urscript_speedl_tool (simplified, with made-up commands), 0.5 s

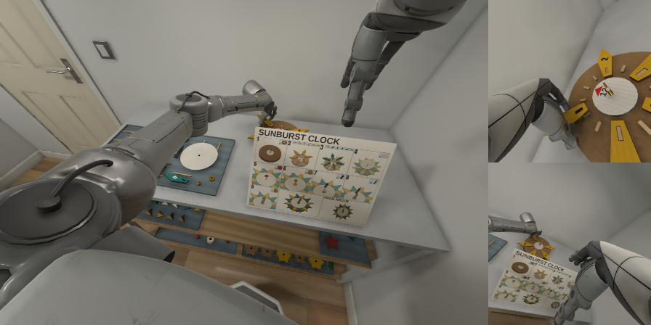R 171 154 275, 0 100 0, 44 0 90, 104, tips 9 -10 133, 25 112 135, 7 113 135, -11 113 131. L 118 577 777, -7 99 8, -76 0 -65, 16, tips 16 -28 122, 18 -72 124, 7 -48 70, -11 -46 62. Base. Head 26 49. Camera 1478, 0 76 65, 100 0 0

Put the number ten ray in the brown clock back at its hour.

right: speedl(in_tool([0.000, 0.001, 0.000, 0.00, 0.00, 0.00]), a=5)
right: rq_move(0)
right: set_thumb([0.000, 0.000, 0.000])
right: set_index([0.000, 0.000, 0.000])
right: set_middle([0.000, 0.000, 0.000])
right: set_ring([0.000, 0.000, 0.000])
left: speedl(in_tool([0.009, 0.007, 0.011, -0.07, -0.15, -0.09]), a=5)
left: rq_move(254)
left: set_thumb([0.000, 0.000, 0.000])
left: set_index([0.000, 0.000, 0.000])
left: set_middle([0.000, 0.000, 0.000])
left: set_ring([0.000, 0.000, 0.000])
set_base([0.000, 0.000, 0.000])
set_head([0.00, 0.00])
